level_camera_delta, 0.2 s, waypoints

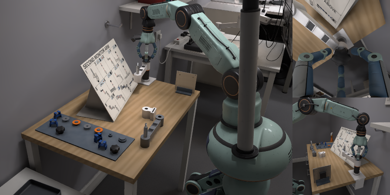R 28 591 1575, 0 100 0, 4 0 100, 58, tips 0 -37 146, 32 18 147, -32 18 147. Base. Camera 1529, 2 48 88, 100 -5 0

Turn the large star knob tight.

R500500500500447500500t500500500i500500500m500501500
